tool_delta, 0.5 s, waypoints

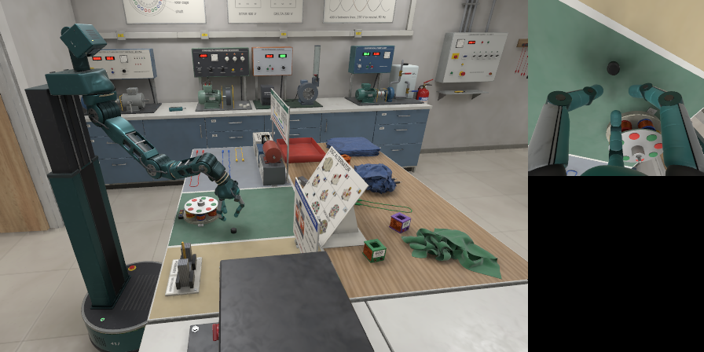R -155 679 1075, -1 100 1, -100 -1 -3, 45, tips 0 -31 153, 26 15 152, -27 16 152. Base. Camera 752, 0 42 91, 100 1 0

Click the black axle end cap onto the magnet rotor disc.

R524479512502501502500t500501500i500500500m501500500 B500500500
